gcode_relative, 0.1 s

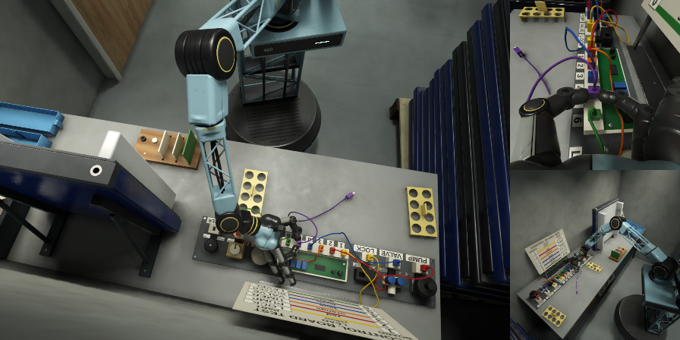R 866 -70 68, 36 77 -54, 91 -41 2, 13, tips 0 -21 158, 30 125 157, 0 15 160, -30 126 155. Base. Camera 993 -209 1140, -36 3 -93, 15 99 -3

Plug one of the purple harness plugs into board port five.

G91 G1 X-0.1 Y0.1 Z-1.5 A0.0 B0.0 C0.0 S0.0
